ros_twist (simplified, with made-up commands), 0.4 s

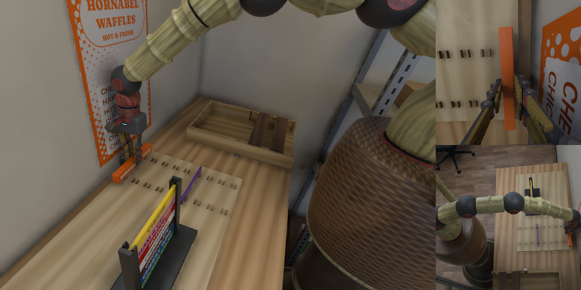R 748 263 43, 0 0 -100, 96 29 0, 21. Camera 210 656 574, 40 -72 -57, -82 -56 13

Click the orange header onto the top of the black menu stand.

twist: {linear: {x: -0.012, y: 0.009, z: 0.060}, angular: {x: 0.00, y: 0.00, z: 0.00}}
gripper: {position: 0.000}
